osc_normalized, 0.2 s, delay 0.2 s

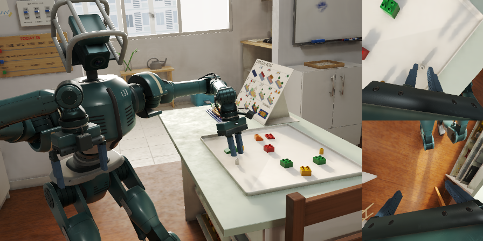R 343 -237 182, 0 0 -100, 0 100 0, 110. L 389 340 54, 24 -3 -97, -12 -99 0, 25. Base. Camera 1091 -579 558, -70 65 -31, 69 72 -7

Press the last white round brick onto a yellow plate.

[0.000, 0.000, 0.000, 0.000, 0.000, 0.000, -1.00, -0.006, -0.002, -0.052, 0.008, -0.005, -0.007, 0.55, 0.000, 0.000, 0.000]
